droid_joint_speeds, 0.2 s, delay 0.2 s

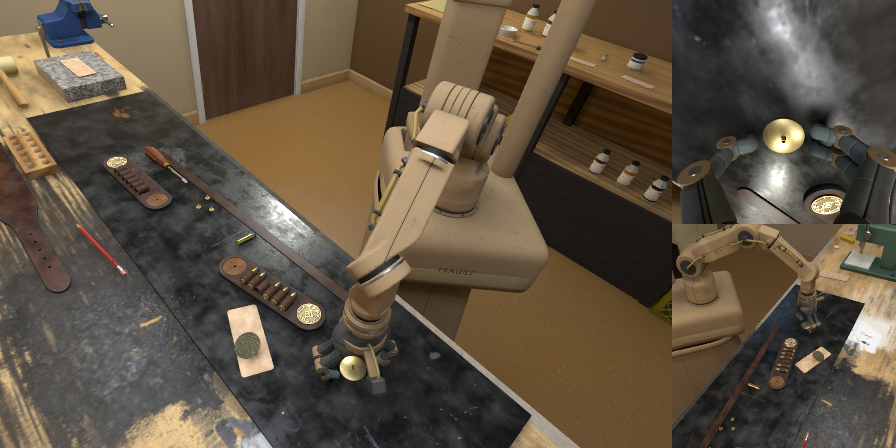R joints 28 54 77 -15 57 32, 395 -180 7, 0 0 -100, 25 -97 0, 46, tips 0 -31 108, 10 30 109, -10 30 109. Torso joints 520. Camera 714 -256 583, -74 5 -67, -3 99 11

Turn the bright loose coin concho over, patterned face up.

[0.00, 0.00, 0.00, 0.00, 0.00, 0.00, 0.57, 0.000, 0.015, -0.001, 0.000, -0.006, 0.001, 0.000, 0.000, 0.000, 0.000]
